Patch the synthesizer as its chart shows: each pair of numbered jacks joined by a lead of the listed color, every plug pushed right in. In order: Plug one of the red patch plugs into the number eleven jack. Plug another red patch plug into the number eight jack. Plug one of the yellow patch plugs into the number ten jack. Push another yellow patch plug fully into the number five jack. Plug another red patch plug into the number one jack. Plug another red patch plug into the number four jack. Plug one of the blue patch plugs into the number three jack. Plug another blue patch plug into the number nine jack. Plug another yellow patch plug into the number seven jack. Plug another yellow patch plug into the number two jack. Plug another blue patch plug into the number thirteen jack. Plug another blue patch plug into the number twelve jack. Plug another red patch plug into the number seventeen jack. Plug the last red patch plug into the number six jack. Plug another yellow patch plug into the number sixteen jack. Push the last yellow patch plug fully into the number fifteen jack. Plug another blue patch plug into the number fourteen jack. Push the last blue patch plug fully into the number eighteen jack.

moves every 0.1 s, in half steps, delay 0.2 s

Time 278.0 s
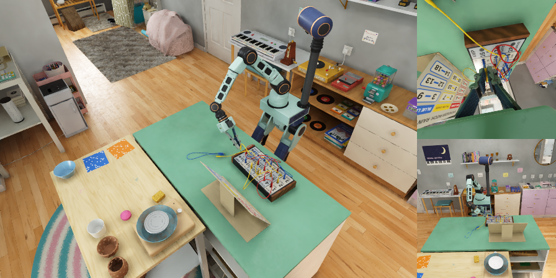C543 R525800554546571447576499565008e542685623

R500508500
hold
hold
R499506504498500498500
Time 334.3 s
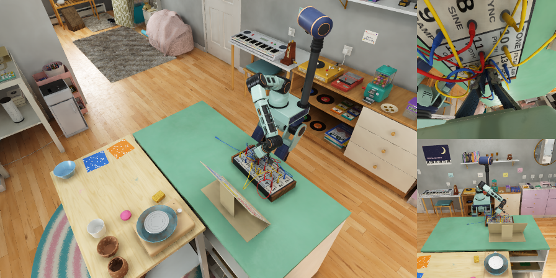C543 R549814541471586542417500444007e552705583

R500510500
R500504500
R502500500
R502498500
R502496498
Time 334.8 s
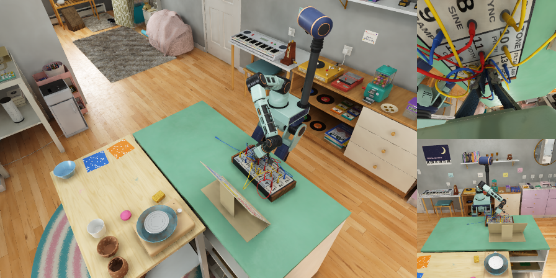C543 R549814541472587541417500444007e552704583

R502494498
hold
hold
R502494498500500500511
hold
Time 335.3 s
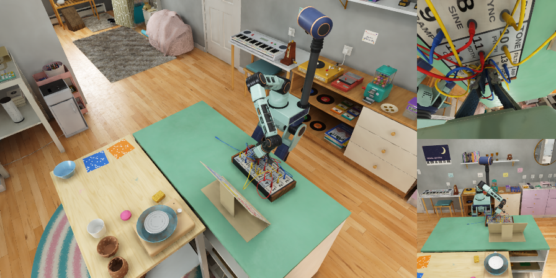C543 R549814541472587541417500444007e552704584

hold
hold
R502488498
R507464491500502500500
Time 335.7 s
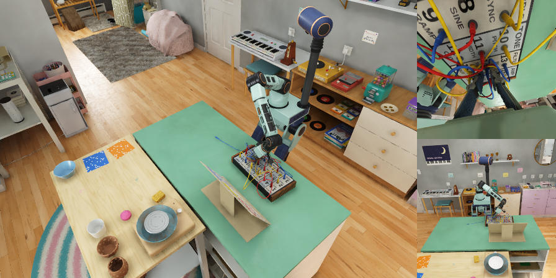C543 R549813541472587541417500444019e552704584

R507436489496506499500
R501418492489512493500
R483418512485520490500e484444567
R459434542483522490500e473442588
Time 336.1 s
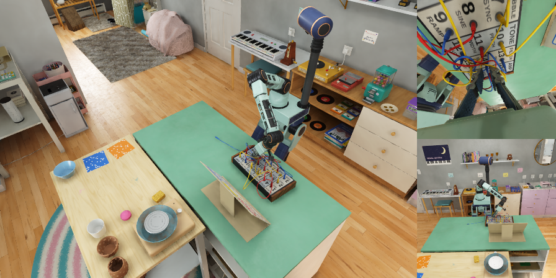C543 R550803539474588539416500446019e554700585

R442458564483522490500e473444602
R433472573483524490500e477450606
R433484575483524490500e485458603
R431490578483522492500e493462600
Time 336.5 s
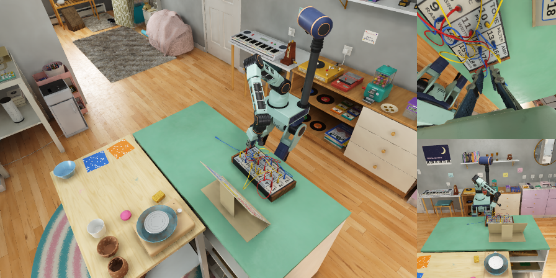C543 R541790549487595530408499461019e550687604

R433494577483522494500e498468595
R433496577481522494500e504474592
R433498577481522494500e510478590
R435498577481522496500e513482581
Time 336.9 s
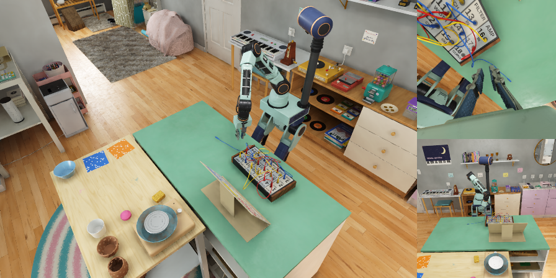C543 R527788567496598517403500477019e548678626

R439498573484520498500e514486573
R446498566486518498500
R462500547490538499500
R482500520496574501500
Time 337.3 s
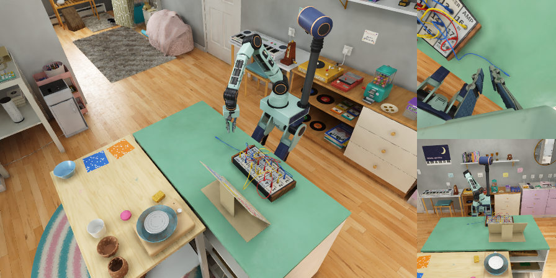C543 R512788585500600502400500494019e552674648

R499500504500598500500
R502500498500606500500e523486473
R500500500502606500500
R500500500502606500500
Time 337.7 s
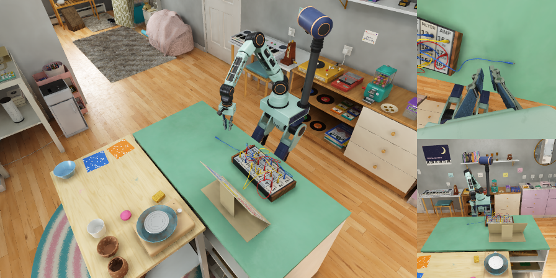C543 R510788588500600500412501548019e556671646

R500500498500606502500
R500498500500606502500e518492482
R500500500500608500500
R500500502500610500500
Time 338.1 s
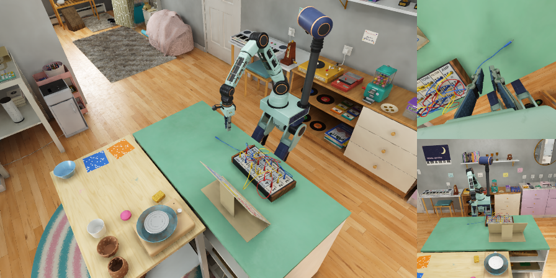C543 R510788588500600500473500596019e560669640

R488500514502588504500
R463502541503552510500
R442514564506530515500
R435530573511524519500
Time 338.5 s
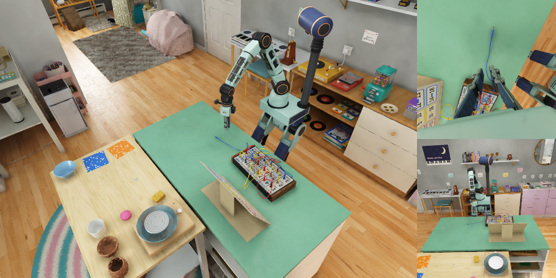C543 R508788590498600501542500591019e563667637

R440550566513522521500
R447570557513524521500e461522479
R460582546513524521500e455530464
R472586532514522518500e457536447
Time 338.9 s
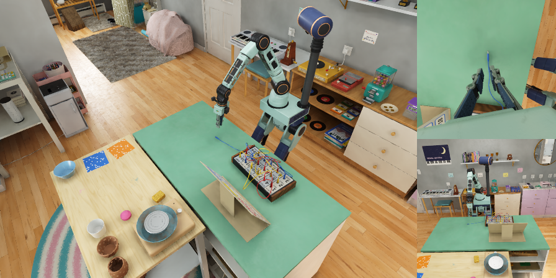C543 R494798607485598512560500580019e559670635

R482574520512518515500
R488558516509514511500
R491534509507508507500
R496516502
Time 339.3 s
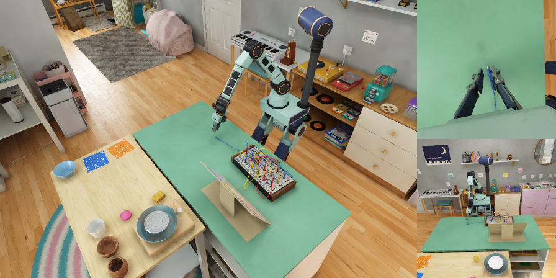C543 R490813612478595522570500571019e552676627

hold
hold
hold
R504506498505500507507
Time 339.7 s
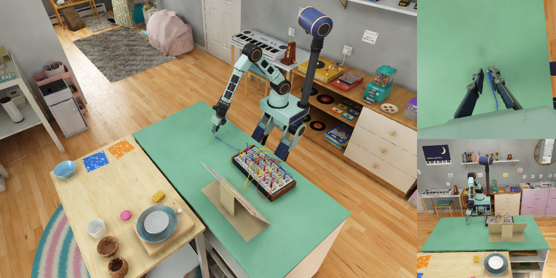C543 R489816613477594525572500569019e549679622

R507512493512500513500
R513520488518502518500
R513522488521502519500
R511524489521502521500
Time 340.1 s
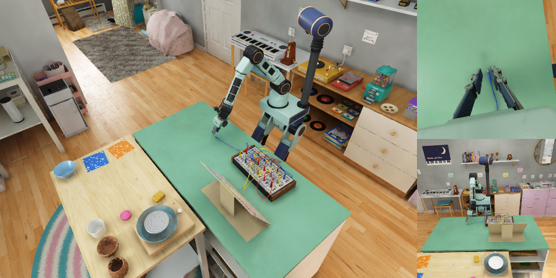C543 R491818611470590532573500569026e551681613

R509520491521502519500
R507518493518500518500
R505516493514500516500
R503516496512502513500
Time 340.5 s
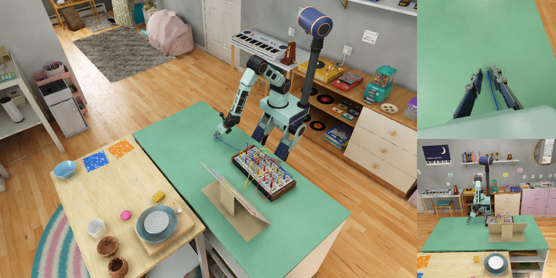C543 R492822609460580544573500568026e554686600

R503516496511502511500
R504520498509500507500
R502520498
R500512500502500502500e493512495
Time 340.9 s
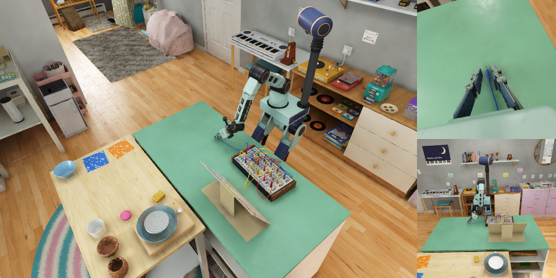C543 R493826608453572551574500567026e556694589

R500504500
hold
hold
R500504500498500498490
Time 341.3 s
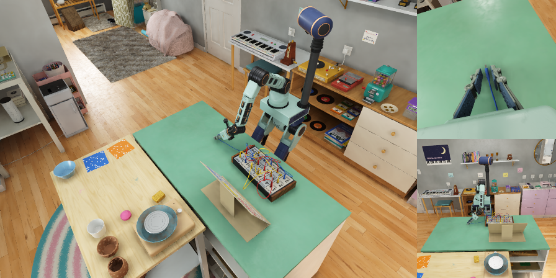C543 R493828608452570553574500567025e556697586

R500504500498500498490
R500504500500500500490
R500504500500500500484
hold
R500502500
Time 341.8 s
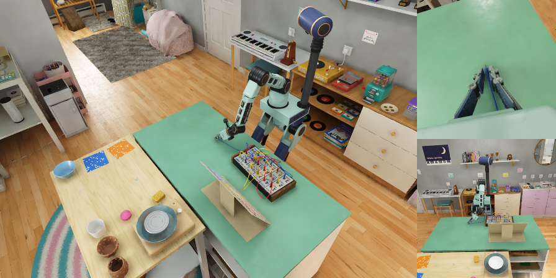C543 R493828608452570553574500567014e556697586

hold
hold
hold
hold
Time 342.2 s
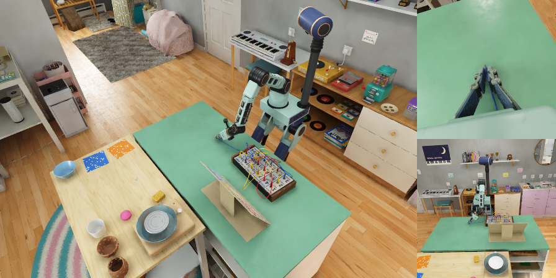C543 R493828608452570552574500567007e556697586

R500488500498500498500
R502466498495500495500
R504442498491502489500
R507424495482504482500
R511416494475506477500
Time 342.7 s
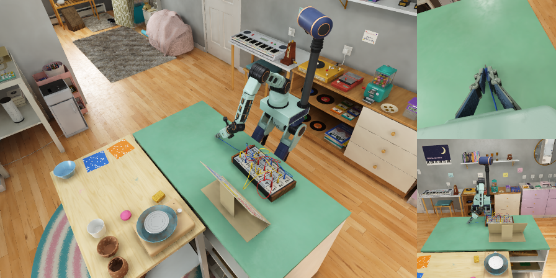C543 R494823608454573550574500567007e556693589

R513412492472506473500
R515412492472506473500
R517412490472504473500
R524418485472504473500
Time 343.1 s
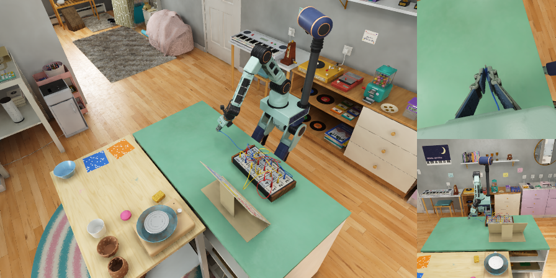C543 R496802606471589534577501564007e563672616

R533424476470506472500
R544440468470506472500
R555454459468506474500
R565474453469506476500
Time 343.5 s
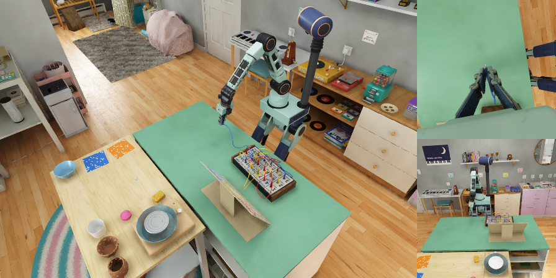C543 R503786601489598514579500561007e570665630

R570488451468504474500
R572500448468504474500
R570504449469506476500
R574506448469506476500
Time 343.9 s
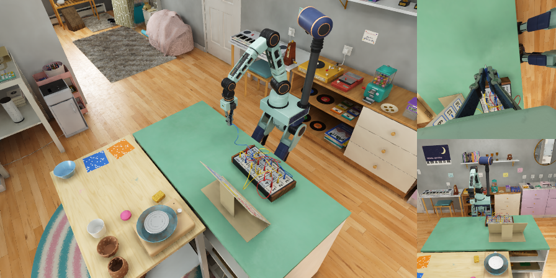C543 R515783592504600494581501559007e575663634

R574506450468504474500e492500517
R574510448466504474500e484502516
R570518449467506476500e476506513
R566534453467506478500
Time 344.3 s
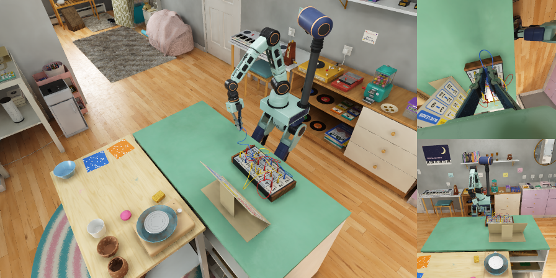C543 R531784581519594471583500556007e575663637

R561554458467506478500
R546564466469504480500
R531570476473504481500
R522566485480504486500
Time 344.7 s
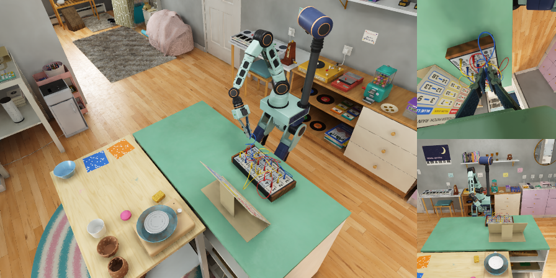C543 R544793571531580449585500552007e566666640

R513554492489504495500
R508536497
R504516499500500500500
R502504500
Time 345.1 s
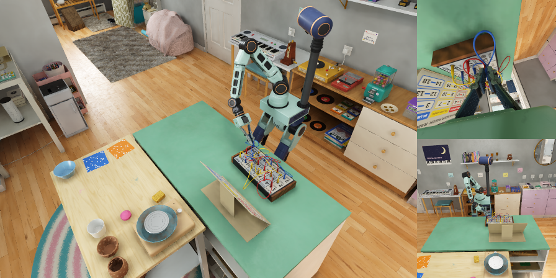C543 R548806568535571439586500550007e546678644

hold
hold
R496506502498500498500
R492512503496500497500
R492512503
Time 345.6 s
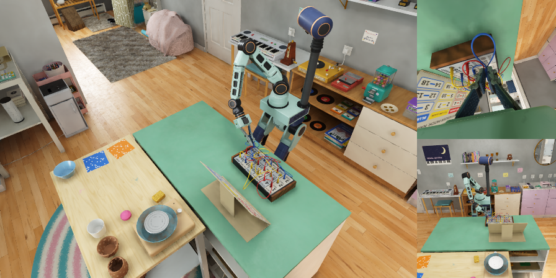C543 R548807568536571439586500551007e544679644

R496512501
R500510500
R500510500
R500508500
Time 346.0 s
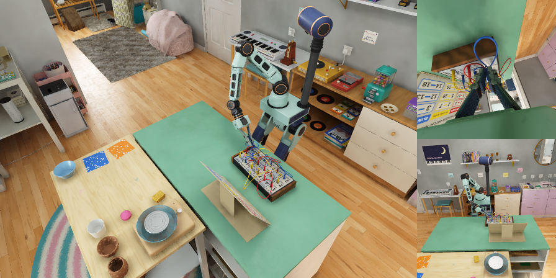C543 R547810568537569438586500551007e541683646

R500508500
R500508500
R500508500
R500506500
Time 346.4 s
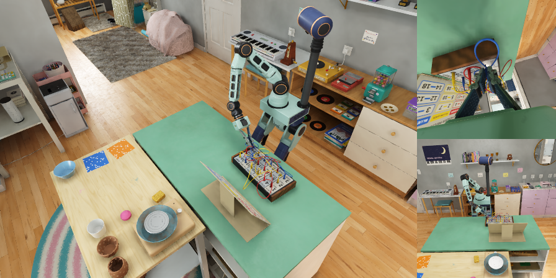C543 R547812568537569438586500551007e539685646

hold
hold
R500502498513500510500
R502502498529500518500
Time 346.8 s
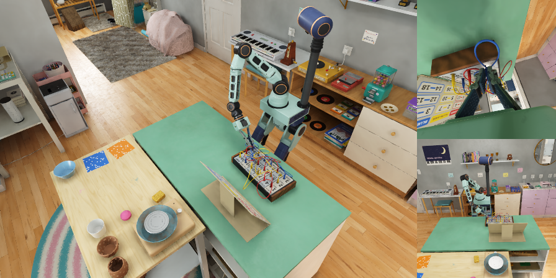C543 R547813568537569438586500551007e538685646

R502502498535500522500
R500502500533500520500
R498504502522500513500
R498506502
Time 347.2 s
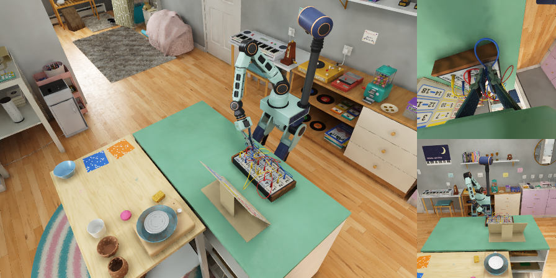C543 R548813567529583452586500551007e551675633

R498508502
hold
hold
R498512500
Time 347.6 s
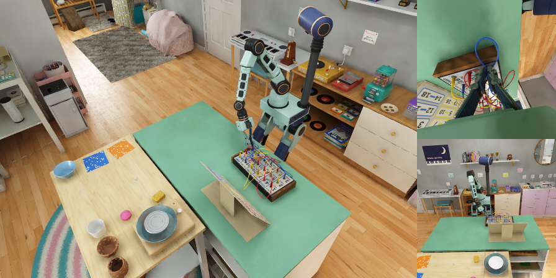C543 R548813568525587457586500551007e553674630

R498520500
R498522500
R500520500
hold
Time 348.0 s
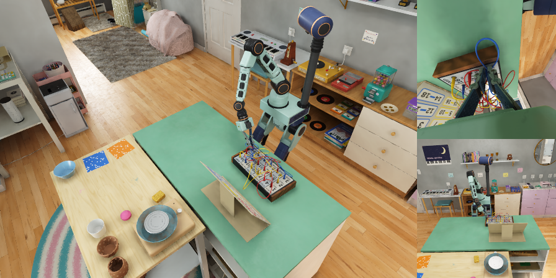C543 R548814568526587457586500551007e551675631

hold
hold
R500510500
R500504500
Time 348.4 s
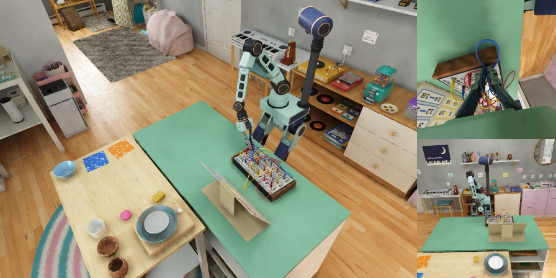C543 R548814568526586456586500551007e551675631

R500500500
R500498500
R500496500
R500494500
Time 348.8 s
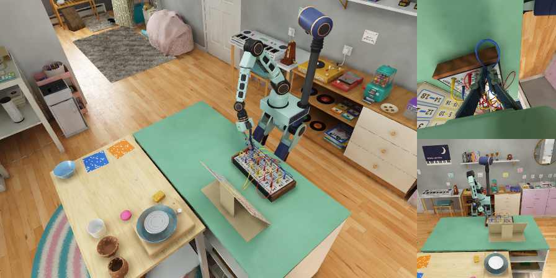C543 R548814568525587458586500551007e552675630

hold
hold
hold
R498502502
R498508502
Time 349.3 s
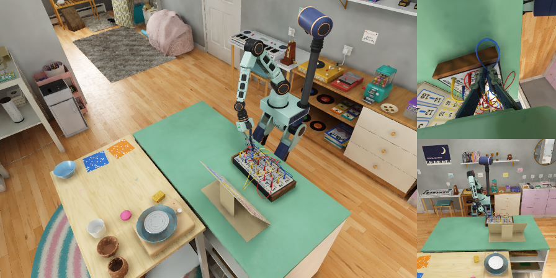C543 R548814568525587458586500551007e553674630

R498514502
R500516500
R500516500
R500514500
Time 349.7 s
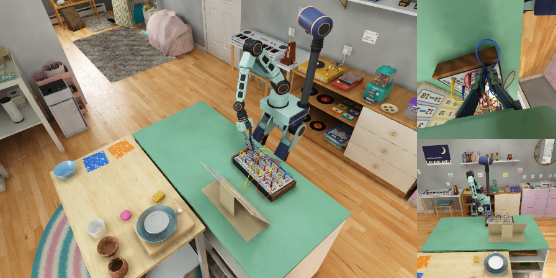C543 R548814568526586457586500551007e551675631

R500508500
R500504500
R500502500
hold
hold
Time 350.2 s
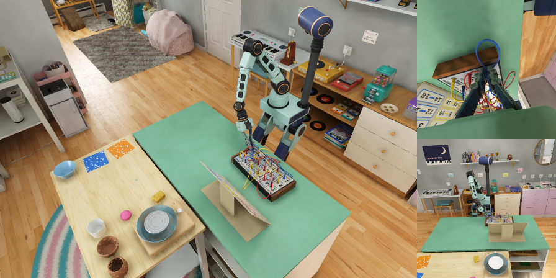C543 R548814568526587457586500551007e552675630

R500502500500500500510
R500500500500500500507
hold
R500498500
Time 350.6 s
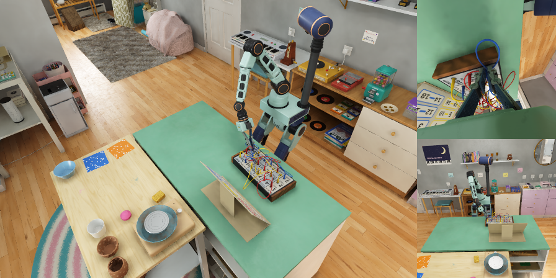C543 R548814568525587457586500551010e552675630

R500492502
R500486502
R500488500
hold
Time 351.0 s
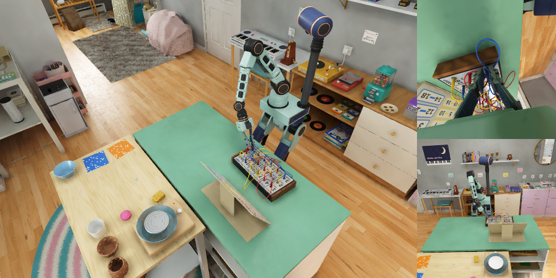C543 R548813568525587457586500551014e553674630

hold
hold
R500500500500500500485
hold
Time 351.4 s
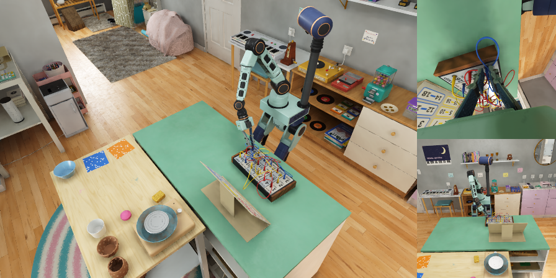C543 R548812568525587457586500551014e554673630

hold
hold
hold
hold
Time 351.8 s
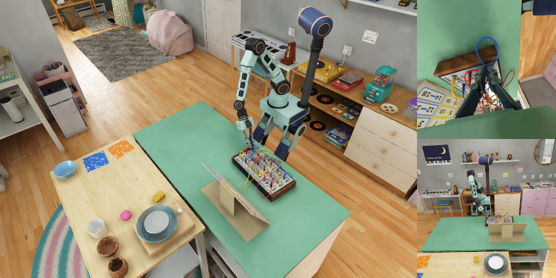C543 R548812568525587457586500551007e554673630

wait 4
R500504500
R500508500
R500512500
R500516500
R502518498
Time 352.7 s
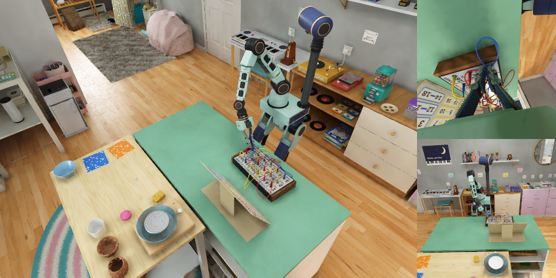C543 R548812568526587457586500551007e554673630

hold
R501518496
R499518496
R498518498
R498518502
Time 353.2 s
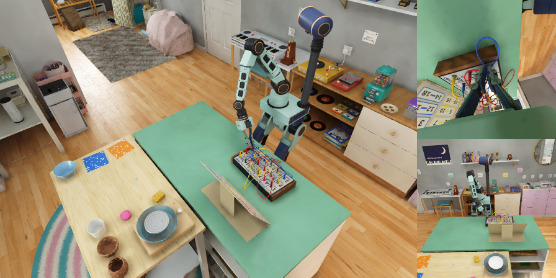C543 R548812568526586456586500551007e553674631

hold
R502518502
hold
R502518498
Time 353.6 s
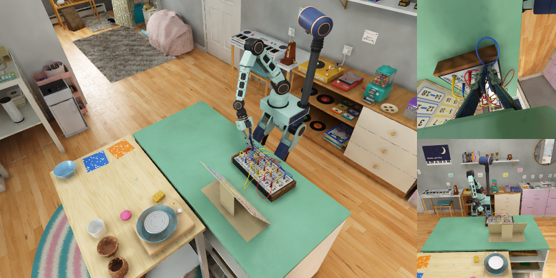C543 R548812568526586456586500551007e553674631

hold
R500518500
hold
hold
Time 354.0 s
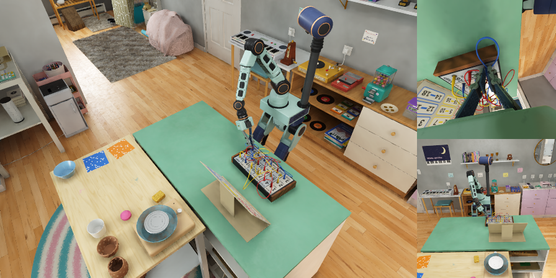C543 R548812568526586456586500551007e553674631

R500512500
R500504500
R500500500
R500498500
R500496500
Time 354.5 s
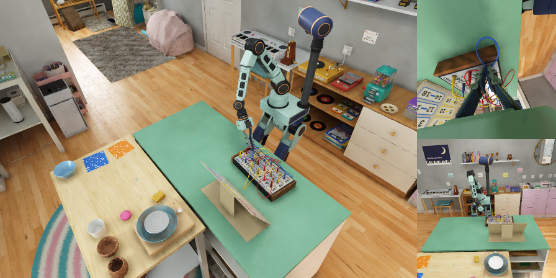C543 R548812568526587457586500551007e554674631

R500494500
hold
hold
hold
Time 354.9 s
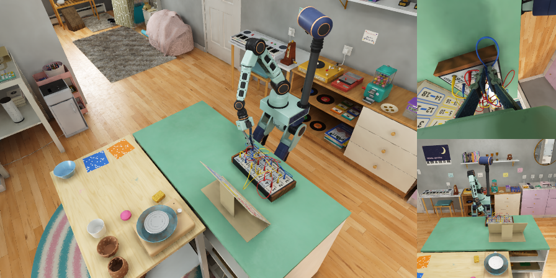C543 R548812568525587458586500551007e555673630

R500490500
R500486500
R500482500
R500484500
R500488500
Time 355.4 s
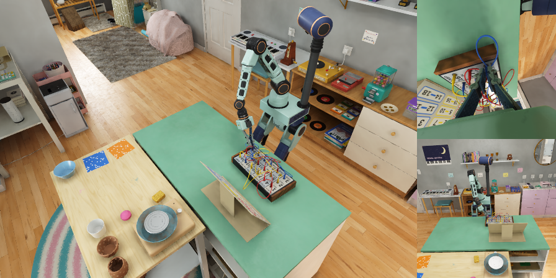C543 R548810567525587458586500551007e556672630

hold
hold
hold
R500504500
R500506500
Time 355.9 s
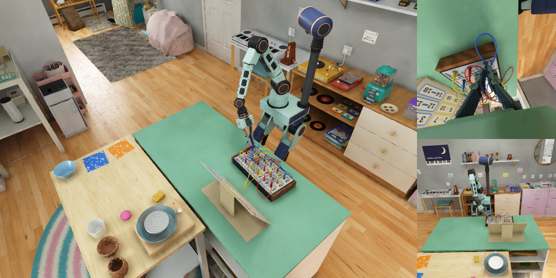C543 R548808567525587457586500551007e559671631

R500508500
R500510500
hold
R500504500
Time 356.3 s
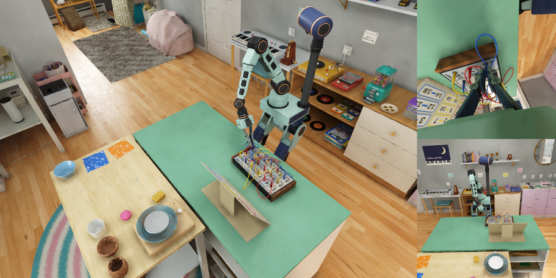C543 R548809567525587457586500551007e557672630

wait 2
R500506500
R500510500
R500512500
R500510500
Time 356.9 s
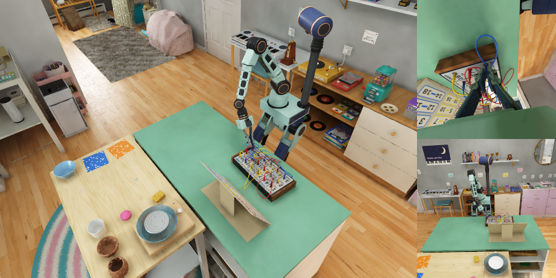C543 R548810568525587457586500551007e556672630

hold
R500508500
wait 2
R500512500
R500518500
